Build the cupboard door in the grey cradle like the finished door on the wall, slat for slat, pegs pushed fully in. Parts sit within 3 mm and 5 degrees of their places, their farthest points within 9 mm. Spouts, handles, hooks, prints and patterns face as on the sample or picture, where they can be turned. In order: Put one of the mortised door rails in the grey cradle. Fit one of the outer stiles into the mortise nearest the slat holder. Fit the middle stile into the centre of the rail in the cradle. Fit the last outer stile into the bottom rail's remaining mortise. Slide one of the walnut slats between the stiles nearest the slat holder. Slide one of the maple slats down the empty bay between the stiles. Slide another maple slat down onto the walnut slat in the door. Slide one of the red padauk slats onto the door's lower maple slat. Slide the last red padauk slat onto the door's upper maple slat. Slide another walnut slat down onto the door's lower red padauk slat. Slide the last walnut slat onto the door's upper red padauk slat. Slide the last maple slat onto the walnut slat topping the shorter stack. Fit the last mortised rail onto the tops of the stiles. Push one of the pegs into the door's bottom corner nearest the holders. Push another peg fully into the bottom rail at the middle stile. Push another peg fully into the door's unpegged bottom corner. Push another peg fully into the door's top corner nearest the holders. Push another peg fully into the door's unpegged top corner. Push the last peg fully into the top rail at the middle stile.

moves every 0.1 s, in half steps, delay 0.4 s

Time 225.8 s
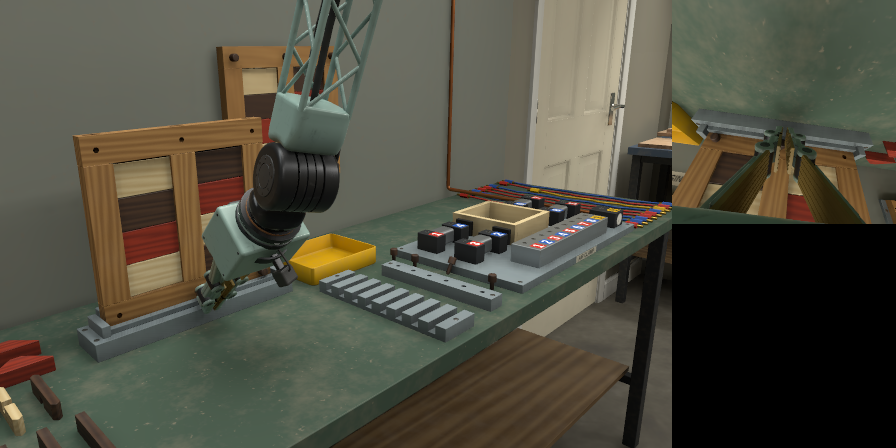C516 R446592469451570552427501432007e531424413

R475500523
hold
hold
R490498507502500504523
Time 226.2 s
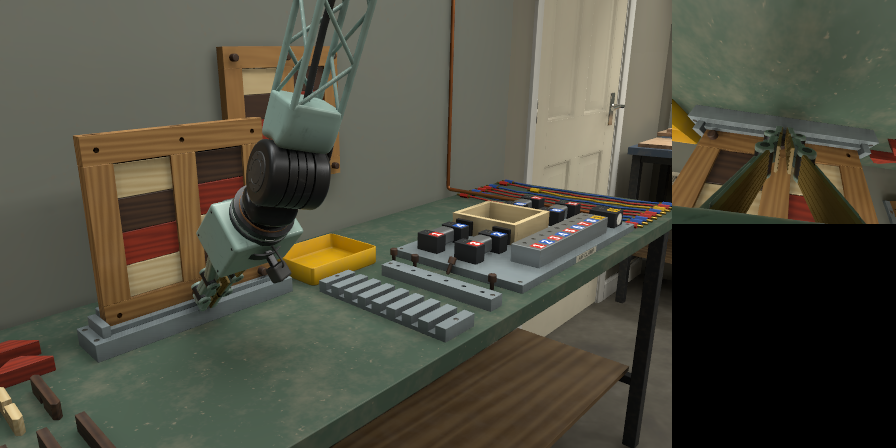C516 R444592471452570552427501432007e531424414

R508494492502498502500
R541486478496496500500
R571484474488496493500
R586484496481492487500
